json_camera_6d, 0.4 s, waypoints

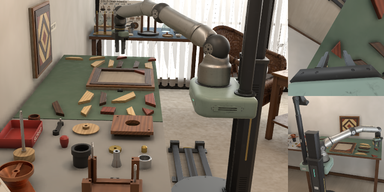R -140 -264 2334, -2 94 34, 63 27 -73, 47. Base. Camera 569, 3 -94 -33
{"arm": {"position": [-0.140, -0.264, 2.334], "rotation": [0.775, -0.195, 0.601, 0.632, 0.275, -0.725], "gripper": 0.047}, "base": [0.000, 0.000, 0.000]}

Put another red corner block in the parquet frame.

{"arm": {"position": [-0.142, -0.240, 2.342], "rotation": [0.775, -0.194, 0.601, 0.631, 0.274, -0.726], "gripper": 0.047}, "base": [0.000, 0.000, 0.000]}
